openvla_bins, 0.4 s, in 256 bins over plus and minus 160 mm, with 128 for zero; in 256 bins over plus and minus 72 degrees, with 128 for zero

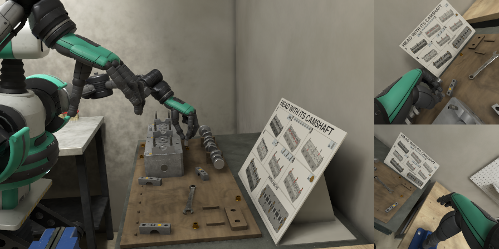R -146 -29 629, 5 97 26, 100 -7 5, 96, tips 15 -12 123, 21 106 124, 4 106 125, -13 107 122, -28 104 102. L -5 38 1181, 10 97 24, -96 3 29, 3, tips 15 -37 124, 23 -53 125, 6 -57 125, -10 -42 56, -22 -42 51. Base. Camera 1341, -5 -97 -26

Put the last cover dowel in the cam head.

128 128 128 128 128 128 255 128 128 128 128 128 128 128 128 128 128 128 128 128 128 128 108 119 183 128 128 128 0 128 128 128 128 128 128 127 129 128 128 128 128 128 128 128 128 128 128
